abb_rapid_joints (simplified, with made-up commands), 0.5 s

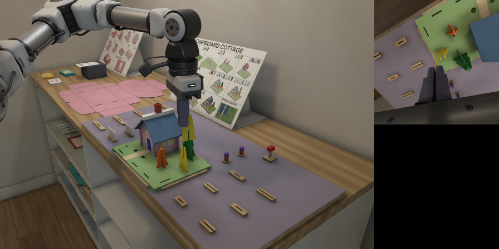R joints -48 108 84 118 71 87 -57, 648 -98 178, 0 0 -100, 23 97 0, 2. Torso joints 635. Base. Camera 270 -667 481, 51 75 -42, 82 -57 -1
MoveAbsJ [-47.8,108.1,84.0,117.8,71.3,87.0,-56.9], v10, fine, tool0;
g_MoveTo 2.0;
Set_torso [635.2];
Set_base [0.0,0.0,0.0];

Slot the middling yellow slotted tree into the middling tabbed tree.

MoveAbsJ [-50.1,108.4,86.7,120.0,72.2,83.7,-70.2], v50, fine, tool0;
g_MoveTo 0.0;
Set_base [0.1,-0.1,0.0];
